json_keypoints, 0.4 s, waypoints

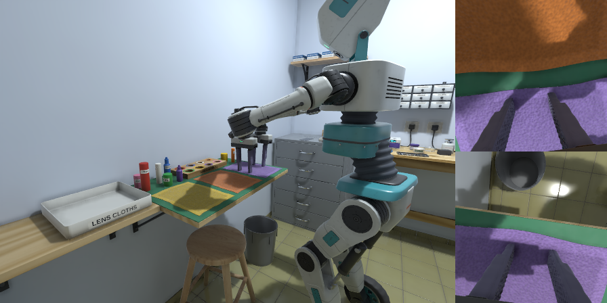R 486 108 15, -2 7 -100, -97 -24 0, 52. L 453 242 15, 2 -7 -100, 97 25 0, 52. Base. Camera -319 969 336, 76 -61 -21, -62 -78 -1
{"right": {"points": [487.5, 99.3, 134.6, 520.4, 116.3, 14.9, 450.7, 98.8, 14.9]}, "left": {"points": [450.8, 249.9, 134.6, 487.6, 250.4, 14.9, 418.2, 232.7, 14.9]}, "base": [0.0, 0.0, 0.000]}

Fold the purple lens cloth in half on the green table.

{"right": {"points": [487.3, 99.3, 132.3, 515.5, 115.0, 12.7, 455.5, 100.0, 12.6]}, "left": {"points": [450.7, 249.8, 132.4, 482.8, 249.1, 12.7, 423.0, 233.9, 12.6]}}
